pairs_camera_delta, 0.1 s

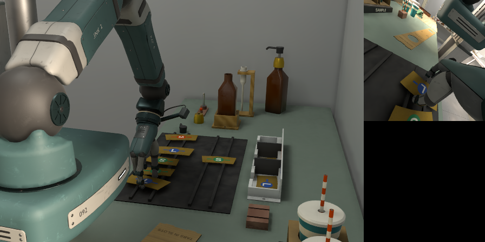R -85 146 1118, 11 96 27, -44 29 -85, 32, tips 15 14 124, 15 78 126, 6 43 69. Base. Camera 526, 0 -95 -33

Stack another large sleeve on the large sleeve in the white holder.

position x=+24 y=-25 z=-5 rotation rx=+2.0 ry=+6.7 rz=-0.9 grip=-15 thumb thumb_x=+0 thumb_y=+4 thumb_z=+0 index index_x=+0 index_y=-4 index_z=+0 middle middle_x=+0 middle_y=+0 middle_z=+0
